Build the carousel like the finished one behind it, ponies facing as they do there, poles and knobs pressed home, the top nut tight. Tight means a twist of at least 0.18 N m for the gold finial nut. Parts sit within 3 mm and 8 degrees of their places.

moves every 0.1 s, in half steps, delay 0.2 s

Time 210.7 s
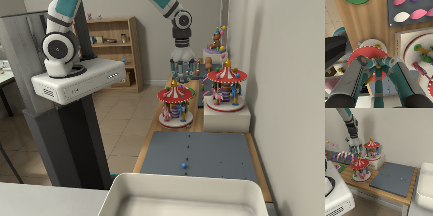C527 R517591491500600499532499405010t500485646i513495647m508510647r493510646l487496647e441461478

hold
hold
R498504498
R497512495
R496516497
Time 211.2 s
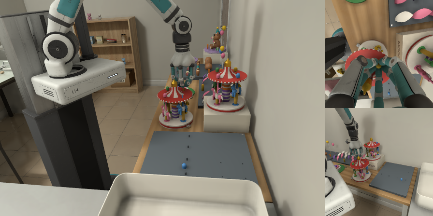C527 R517595491501600500532500405010t500485646i513495647m508510647r493510646l487496647e443462478

R496514499
R498508500
hold
hold
R496506499t500511494i483506489m490486489r509487490l517505489
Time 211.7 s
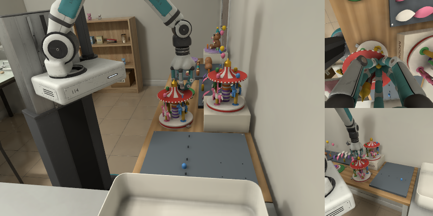C527 R517597491501600500532500405010t500485646i513495646m508510647r493510646l487496647e445463478

R496510499t500522485i469511475m481474474r518475476l531510475
R496516499t500532474i458514456m474464455r525465457l542513456
R496524499500500502500t500533472i457514453m473464452r526464454l543514453
Rr526464453l543515453
R496522499i458513455
Rl542514454
